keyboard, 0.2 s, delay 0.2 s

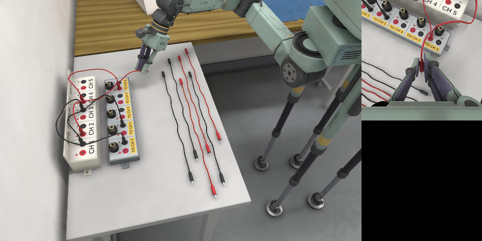R -140 675 769, -42 85 -33, -62 -1 78, 10. Base. Camera 772, 0 79 61, 100 0 0

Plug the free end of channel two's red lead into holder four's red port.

> a15 f6 s29 k3 e7 j6 x3
